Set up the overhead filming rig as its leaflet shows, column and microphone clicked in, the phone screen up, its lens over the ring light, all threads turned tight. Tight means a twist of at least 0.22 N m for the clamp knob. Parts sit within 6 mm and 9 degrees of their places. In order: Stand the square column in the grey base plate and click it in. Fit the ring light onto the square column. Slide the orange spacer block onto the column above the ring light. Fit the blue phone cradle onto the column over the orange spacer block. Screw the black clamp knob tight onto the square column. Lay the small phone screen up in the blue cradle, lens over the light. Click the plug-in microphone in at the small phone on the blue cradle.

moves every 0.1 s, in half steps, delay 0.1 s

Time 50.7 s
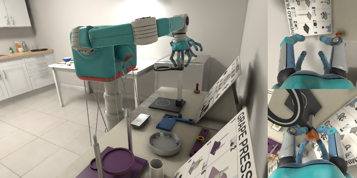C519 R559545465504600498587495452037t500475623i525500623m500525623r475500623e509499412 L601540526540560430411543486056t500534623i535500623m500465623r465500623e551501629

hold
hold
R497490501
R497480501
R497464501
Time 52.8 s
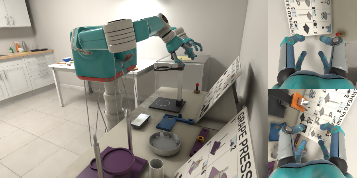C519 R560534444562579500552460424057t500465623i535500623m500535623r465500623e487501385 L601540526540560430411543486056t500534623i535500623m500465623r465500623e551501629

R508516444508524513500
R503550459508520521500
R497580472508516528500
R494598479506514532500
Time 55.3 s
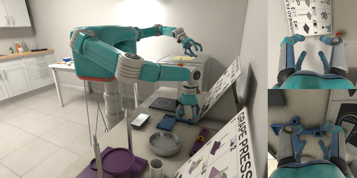C519 R558601423499600500525500403057t500465623i535500623m500535623r465500623e494530396 L601540526540560430411543486056t500534623i535500623m500465623r465500623e551501629

R498510499
R500504500
hold
hold
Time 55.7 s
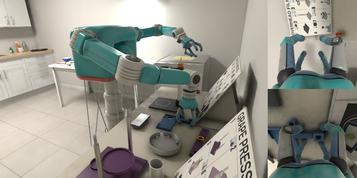C519 R558604423500600500525500403057t500465623i535500623m500535623r465500623e494531397 L601540526540560430411543486056t500534623i535500623m500465623r465500623e551501629

Rt500504500i497500501m500496500r504500500
Rt500512500i489500500m500488500r512500500
Rr512500500
Rt500512500i488500500m500488500r512500500
Rt500512500i488500500m500488500r513500500
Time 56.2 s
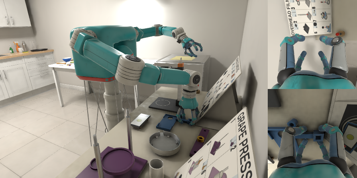C519 R558604423500600500525500403040t500474623i529500623m500527623r473500624e494531397 L601540526540560430411543486056t500534623i535500623m500465623r465500623e551501629

Rt500502499i495500498m500495498r505500498
Rt500510494i481500491m500480490r517500490
Rt500520485i465500476m500465475r530500477
Rt500527480i458500467m500458466r536500469
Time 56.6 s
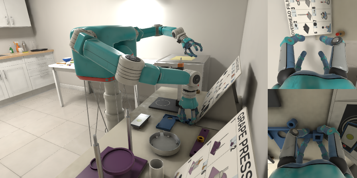C519 R558604423500600500525500403030t500481622i525500623m500524623r482500622e494531397 L601540526540560430411543486056t500534623i535500623m500465623r465500623e551501629

Rt500525482r533500473
Rt500523483
Rt500523484i460500469
Rm500460468
R497496501
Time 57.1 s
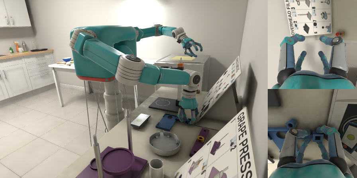C519 R558604423499600500525500403026t500483620i524500622m500522622r484500620e494531397 L601540526540560430411543486056t500534623i535500623m500465623r465500623e551501629

R497490501
R498480499501500498500m501460467
R500464500
R499448504
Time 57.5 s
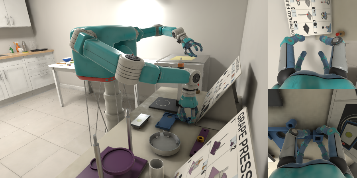C519 R558603423500600500526500403026t500484620i524500622m500522622r484500620e494531396 L601540526540560430411543486056t500534623i535500623m500465623r465500623e551501629

R497430509
R494416513
R492404516
R489398522
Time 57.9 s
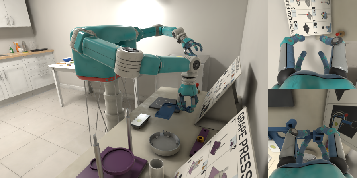C519 R557587425500600500526500403026t500484620i524500622m500522622r484500620e493524393 L601540526540560430411543486056t500534623i535500623m500465623r465500623e551501629

R487394525499500502500
R489392526t500522485i460501470m501460467r533501474
R491394528i460501470m501460467r533501474
R491396533499498502500i460501469m501460467r533501474
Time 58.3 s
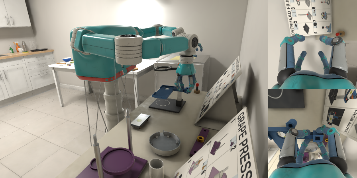C519 R555564430500600500526500403026t500484620i524500622m500522622r484500620e494512391 L601540526540560430411543486056t500534623i535500623m500465623r465500623e551501629

R491400541i460501469m501460467r533501474
R492402548i460501469m502460467r533501474
R496410556i460501469m502460466r532501474e523442531
R499416565i460501469m502460466r532501474e527434540
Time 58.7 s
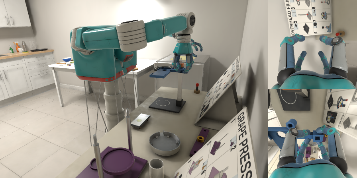C519 R554543439499600499527499404026t500483620i523500622m500522622r484500621e498501394 L601540526540560430411543486056t500534623i535500623m500465623r465500623e551501629

R500434576498498499500i460501469m502460466r532501474e528434549
R505452582i460501469m502460466r532501474e530450556
R507466580499500502500i460501469m502460466r532501474
R508482572499500502500i460501469m502460466r532501474
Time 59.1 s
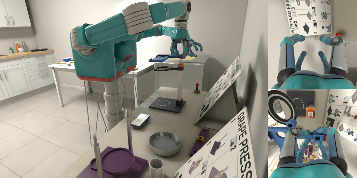C519 R555530456499600498527499404025t500483620i523500622m500522622r484500620e504488405 L601540526540560430411543486056t500534623i535500623m500465623r465500623e551501629

R507490555i460501469m502460466r532501474
R503494537t500522486i460501469m502460466r532501475
R501496517i460501469m502460466r532501475
R498496506i460501469m502460466r532501475
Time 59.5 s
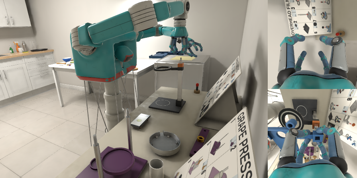C519 R556529466498600498527498404026t500483620i523500622m500522622r484500621e509486414 L601540526540560430411543486056t500534623i535500623m500465623r465500623e551501629

Ri460501469m502460466r532501475
Ri460501469m502460466r532501475
Ri460501469m502460466r532502475
Rt501521486i460501469m502460466r532502475
Ri460501469m502460466r532502475
Ri460501469m502460465r532502475
Ri460502469m502460465r532502475
R497502501i460502468m502460465r532502475
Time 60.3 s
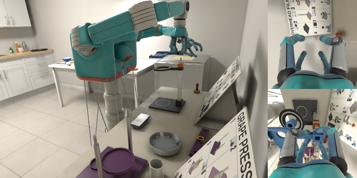C519 R556529466499600498527499404026t500483620i523500622m500522622r484500621e509486415 L601540526540560430411543486056t500534623i535500623m500465623r465500623e551501629

R499508502499500502500i460502469m502460466r532502476
R499516502497500503500t501521486i460502469m502459465r532502476
R499522502t501521486i460502469m502459465r532502476
R500522500497500501500i460502469m503459465r531502476
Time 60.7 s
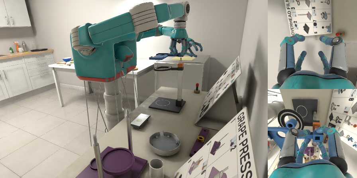C519 R556532466497600497528498404026t500483620i523500622m500522622r484500621e509487415 L601540526540560430411543486056t500534623i535500623m500465623r465500623e551501629

R498522499i460502469m503459465r531502476
R497520501i460502469m503459465r531502476
R497520501t501521487i460502469m503459465r531502476
R497516501t501521487i460502469m503459465r531502476
